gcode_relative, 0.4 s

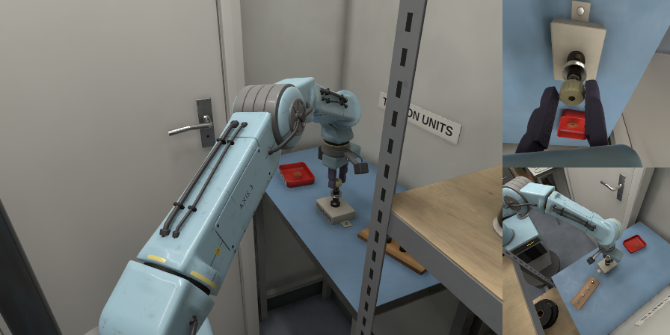R 581 444 104, -1 0 -100, -94 -34 1, 31. Camera 126 -249 609, 28 83 -49, 94 -35 -5

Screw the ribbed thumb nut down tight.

G91 G1 X7.9 Y-6.6 Z0.6 A0.4 B0.0 C40.0 S30.7
